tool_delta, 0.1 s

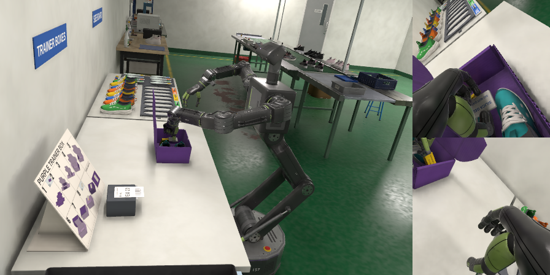R -16 673 2111, -3 100 -2, -92 -4 -39, 57, tips 15 11 124, 21 83 125, 4 83 125, -13 83 121, -28 86 109. L -96 774 1751, 1 100 0, 23 0 -97, 18, tips 17 -23 107, 17 -68 108, 7 -45 65, -10 -42 57, -22 -41 53. Base. Camera 839, 5 39 92, 99 -12 0

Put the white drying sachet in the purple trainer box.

R500500500500500500499t500500500i500500500m500501500r500500500l500499500 L500500504500500500485t500498499i500505499m500500500r500500500l501500501 B500500500
